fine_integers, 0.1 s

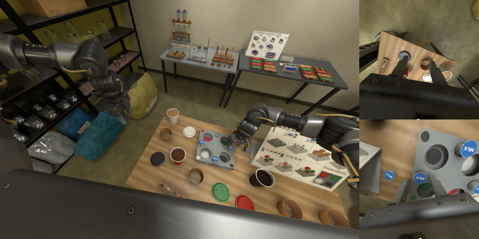R 484 -267 95, -3 -1 -100, -33 94 0, 55. L 450 330 311, 0 0 -100, 100 -3 0, 55. Base. Camera 124 11 777, 60 9 -80, 15 -99 0
48436,-26731,9524,5183,-30696,55,5481,45045,32981,31056,22510,21888,49,5485,0,0,0

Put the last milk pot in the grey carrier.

49047,-29648,13707,7620,-29824,217,5481,45042,33008,31046,22506,21885,46,5485,7,0,1
